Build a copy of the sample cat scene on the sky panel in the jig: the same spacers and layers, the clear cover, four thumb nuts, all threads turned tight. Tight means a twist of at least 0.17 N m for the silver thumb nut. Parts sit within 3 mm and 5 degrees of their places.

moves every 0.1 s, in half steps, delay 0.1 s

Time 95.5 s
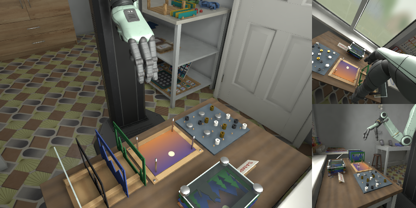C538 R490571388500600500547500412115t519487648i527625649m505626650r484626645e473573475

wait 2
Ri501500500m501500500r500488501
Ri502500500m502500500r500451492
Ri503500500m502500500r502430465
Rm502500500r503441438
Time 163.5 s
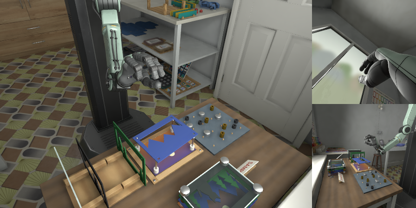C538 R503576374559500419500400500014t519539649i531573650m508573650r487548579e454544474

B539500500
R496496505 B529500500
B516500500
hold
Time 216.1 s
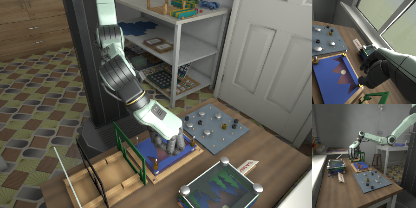C538 R509618352500600500590500456020t519536649i531576650m508576650r487548580e457572441

R581496560500546500500
R583500561500544500500
R583504561500542500500
R582506558500542500500
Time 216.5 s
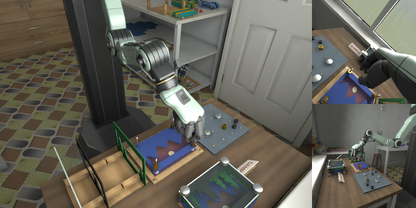C538 R527617365500600500570500428020t519536649i531576650m508576650r487548580e464580456

R581510560500542500500
R581512560500542500500
R581514560500542500500
R582516558500544500500
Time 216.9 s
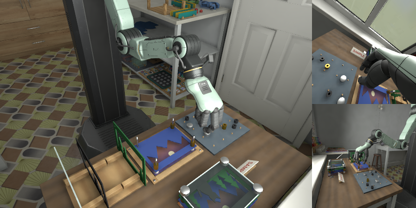C538 R545620378500600500543500410020t519536649i531576650m508576650r487548580e472583466

R580522558500544500500
R577526555500544500500
R567526547500540500500
R551526538500532500500
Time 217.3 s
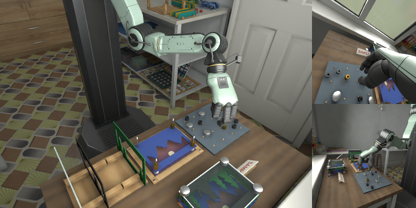C538 R562625390500600500510500401020t519536649i531576650m508576650r487548580e485580471

R534522526500524500500
R518514514500516500500
R508506507501508498500
hold
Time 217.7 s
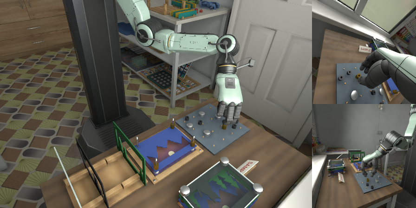C538 R568629395500600500494500400020t519536649i531576650m508576650r487548580e493575472

R500500500500500500500
hold
hold
R499508497
R497518495
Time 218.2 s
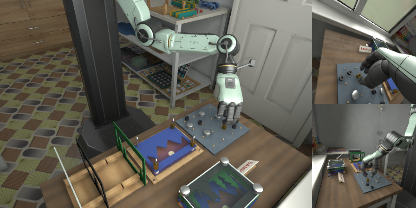C538 R569629395500600500493500400020t519536649i531576650m508576650r487548580e494575472

R497526495
R499530496
R499528497
R500520500t500502500i500497500m500498500
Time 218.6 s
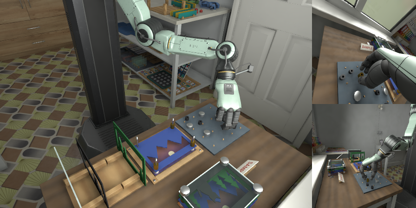C538 R568635394500600500493500400020t519536649i531576650m508576650r487548580e494575471

R500510500t500505500i500494500m500495500
Rt500505500i500494500m500495500
Rt500505500i500494500m500495500
Rt500505500i500494500m500495500
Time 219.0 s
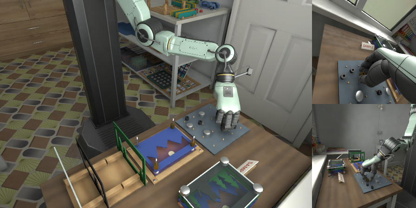C538 R568637394500600500493500400011t519541649i531570650m508571650r487548580e494575471

Rt500505500i500494500m500495500
Rt500502499i500498499m500499499
Rt501506498i499497498m500498498r500500499
Rt501511496i498495497m499496497r500500496
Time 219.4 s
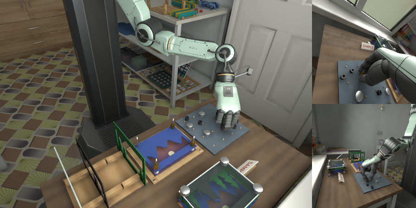C538 R568637394500600500493500400007t519542649i531567650m508569650r487548580e494575471

Rt502514496i498494498m499494498
Rr500500496
Rt502512496i499493498m500494498r500500497
Rm500494497r500500497
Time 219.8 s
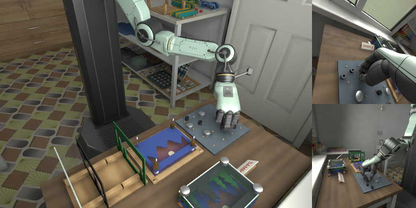C538 R568637394500600500493500400004t519544648i531567650m508568650r487549575e494575471

Rr500501497
hold
Rr500501497
R500498500
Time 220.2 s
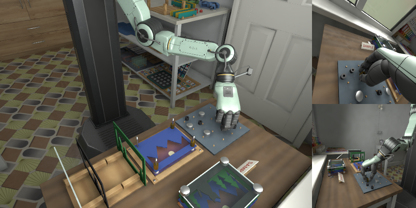C538 R568637394500600500493500400004t519544648i531567650m508568650r487550571e494575471

R498486499r500501497
R494474498500496500500
R477472493500484500500
R458476488500472500500r500501499
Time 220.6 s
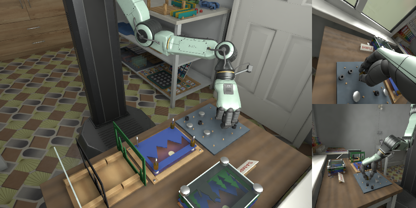C538 R567634394500600500496500400004t519544648i531567650m508568650r487551568e493575471

R435476479500460500500
R418474473500454500500
R411476471500454500500
R409478470500454500500
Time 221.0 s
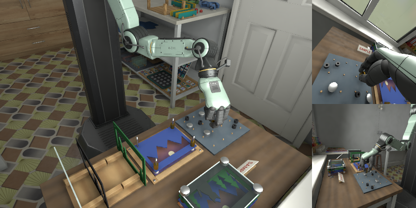C538 R552628389500600500527500404004t519544648i531567650m508568650r487551567e478583473

R407478469500454500500
R405480469502456501500
R404480466502456501500
R402480466502454501500
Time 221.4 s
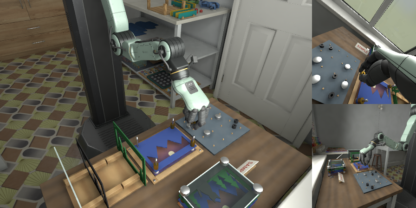C538 R531623382500600500558500419004t519544648i531567650m508568650r487551567e464588473

R399482467500454500500
R399484467500456500500
R399484467502456501500
R398486464501456503500
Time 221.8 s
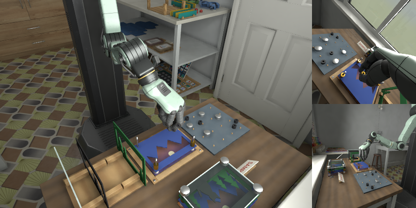C538 R509619375501600499583499444004t519544648i531567650m508568650r487551567e456587468

R404488466501460503500
R413492471504466501500
R432496478504474501500
R457498484501482503500
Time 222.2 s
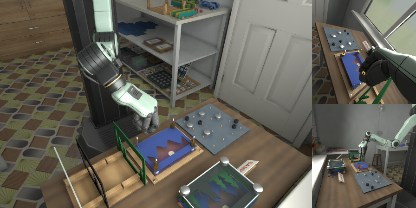C538 R489617368501600500595499470004t519544648i531567650m508568650r487551567e449583456

R478498491499490502500
R492498498
hold
hold
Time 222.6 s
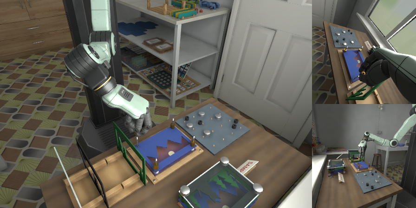C538 R484616367500600499597499476004t519544648i531567650m508568650r487551567e446581452

hold
R500510500
R499518502
R499520502
R499520502
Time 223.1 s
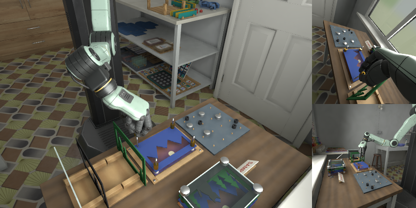C538 R484619367500600500597500476004t519544648i531567650m508568650r487551567e447581453

R500524500
R500532500
R500540500i498492497m500495498
R500544500
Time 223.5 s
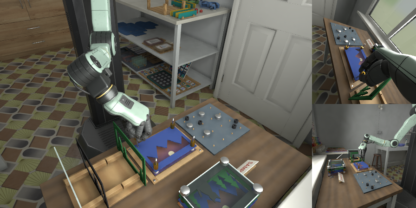C538 R484624367500600500597500476004t519544648i531567650m508568649r487551567e446582454

R499534502
R499522502
hold
hold
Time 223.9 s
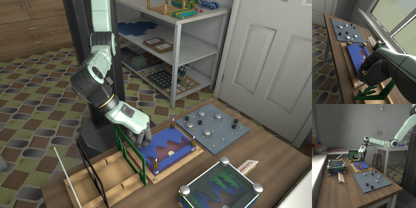C538 R484632367500600500597500476004t519544648i531566650m508568650r487551567e446582455

R500500500
hold
Rt501508498i499494498m500496498
Rt500503499i499498499m500499499
Rt500499500i500501500m500501500
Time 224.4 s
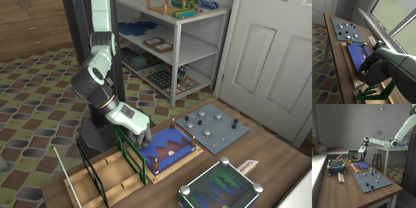C538 R484632367500600500597500476005t519543648i531566650m508568650r487551567e446582455

hold
Ri500501500m500501500
Rt500499500i500501500m500501500
Rt500497500i500503500m500503500
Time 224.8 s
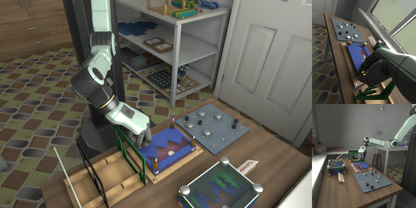C538 R484632367500600500597500476008t519542648i531568650m508570650r487551567e446582455

Rt501493500i500508500m500507500r500499503
Rt501495500m500506500r500497507
Rt501498500m500503500r500497508
Ri499501500r500498507
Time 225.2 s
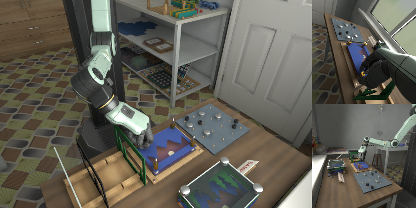C538 R484632367500600500597500476020t519536649i531576650m508576650r487549572e446582455

Rr500500505
R502498501t500498500i500501500m500501500
R502488501t500496500i500503500m500503500r500500502
R500472500
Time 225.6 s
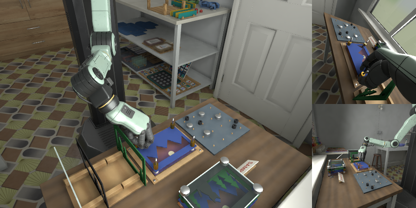C538 R484632367500600500597500476022t520536648i531577650m508577650r487548579e446582455

R498446499500504500500t500498500r500500501
R498424499502512501500
R499416496502526501500
R500414494500540500500
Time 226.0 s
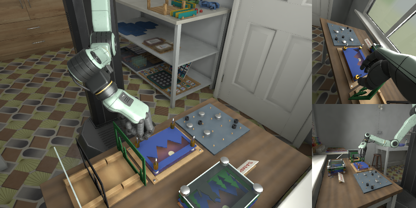C538 R484618367500600500595500469027t520533648i531579650m508579650r487548580e446582454

R499426491500550500500
R497442489500554500500
R498456487500554500500
R498466487500554500500
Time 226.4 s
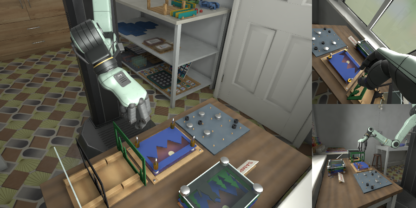C538 R484603365500600500576500435027t520533648i531579650m508579650r487548580e448583457

R498476487500554500500
R496482486500554500500
R498488487500554500500
R498494487499554502500
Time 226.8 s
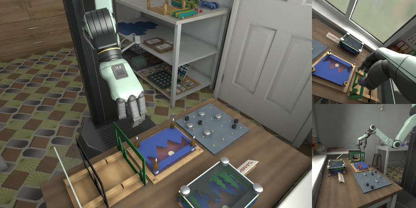C538 R483598362501600500543500410027t520533648i531579650m508579650r487548580e451584459

R496498486499554502500
R496500486499554502500
R499504485499554502500
R499506485500554500500
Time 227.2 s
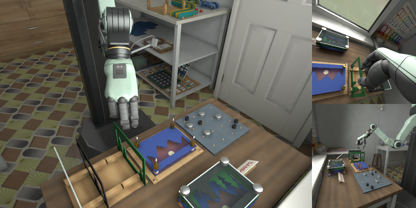C538 R482598358500600500502500400027t520533648i531579650m508579650r487548580e455584460

R496508486500554500500
R497510484499554502500
R497512484501554503500
R497512484501554503500
